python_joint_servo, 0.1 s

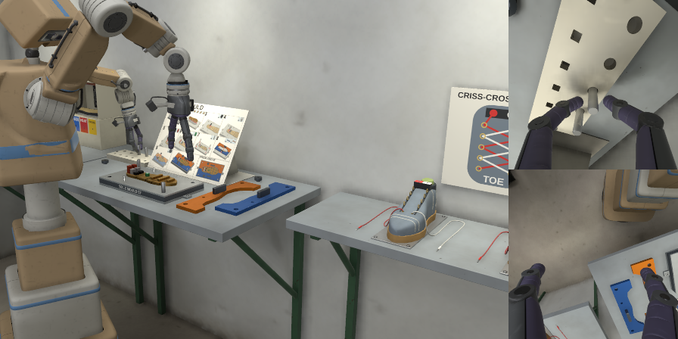R joints -19 145 28 120 -56 40 66, 327 -343 255, 0 0 -100, 0 100 0, 126, tips 0 -74 146, 0 74 147. L joints 97 53 -123 47 -60 29 -35, 461 557 50, 17 -12 -98, 59 81 0, 26, tips 0 22 146, 0 -21 147. Torso joints 527. Base. Camera -139 -1639 593, 45 85 -28, 88 -47 0
right.servo_j([-0.334, 2.523, 0.481, 2.090, -0.986, 0.692, 1.148])
right.gripper.move(0.126)
right.move_thumb(0.000, -0.074, 0.146)
right.move_index(0.000, 0.074, 0.147)
left.servo_j([1.689, 0.916, -2.142, 0.814, -1.051, 0.499, -0.602])
left.gripper.move(0.026)
left.move_thumb(0.000, 0.022, 0.146)
left.move_index(0.000, -0.021, 0.147)
torso.move(0.527)
base.move(0.000, 0.000, 0.000)

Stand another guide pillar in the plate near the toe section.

left.servo_j([1.689, 0.916, -2.142, 0.813, -1.052, 0.500, -0.603])
left.gripper.move(0.017)
left.move_thumb(0.000, 0.017, 0.146)
left.move_index(0.000, -0.015, 0.147)
